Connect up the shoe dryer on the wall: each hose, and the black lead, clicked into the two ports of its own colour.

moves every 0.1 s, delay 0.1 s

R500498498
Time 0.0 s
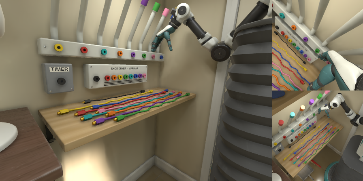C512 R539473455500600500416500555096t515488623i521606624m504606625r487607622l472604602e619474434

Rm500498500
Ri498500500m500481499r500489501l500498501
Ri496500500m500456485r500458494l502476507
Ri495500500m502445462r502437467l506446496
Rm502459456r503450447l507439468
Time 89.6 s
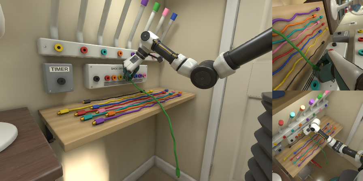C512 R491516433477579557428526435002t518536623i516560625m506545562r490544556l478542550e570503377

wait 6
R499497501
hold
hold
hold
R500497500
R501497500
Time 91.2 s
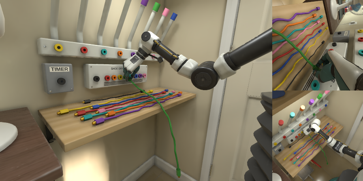C512 R491516433477579557428526436002t517536623i516560625m506545562r490544556l478542550e571504377

R501497498
Rt502536480
R500498499
R499498500t501530485i507467483r500500499
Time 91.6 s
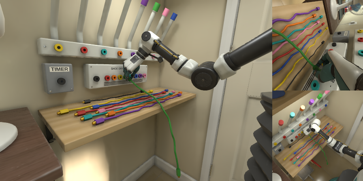C512 R491516433477579557428526436002t516536623i516560625m506545562r490544556l478542550e571504377

Rt500523491i505474489m500500499
Rt499521492i504477491
R499497500t500525490i505474488
Rt501530486i506470485
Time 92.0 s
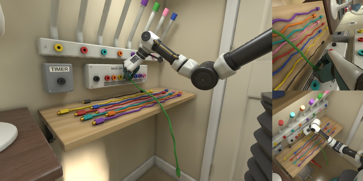C512 R491516433477579557428526436003t516534624i516560626m506545562r490544555l478542550e571504377

Rt501533484i506467483m500500501
R501498500t502537481i507464480
R501497500t503538480i508463478
R502497499
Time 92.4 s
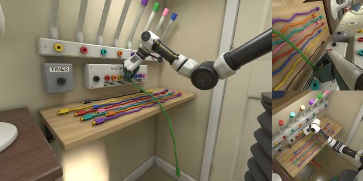C512 R491516433477579557428526436002t516535624i516560625m506545562r490544555l478542550e571504377

R502499499
R501499500
R500499501t503535482i507465480
R500498501t502528487i506472486m500500499
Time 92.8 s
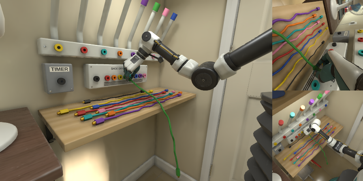C512 R491516433477579557428526436002t515535624i516560625m506545562r490544555l478542550e571504377

Rt501525489i505474488
Rt502529487i506470486
R499498501t503533484i507467483m500500501
Rt504536481i508464479
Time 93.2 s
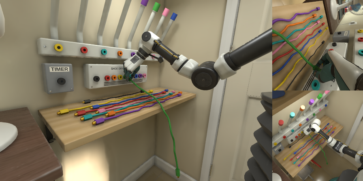C512 R491517433477579557428526436003t515535624i516560625m507545562r490544555l478542550e571504377

R500499500t504537480i508462478
R500499499
hold
R500500497
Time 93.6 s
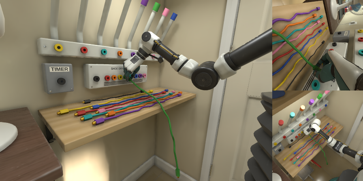C512 R491517433477579557428526436002t515535623i516560625m507545562r490544555l478542550e571504377

R499500497
hold
R498500499
hold
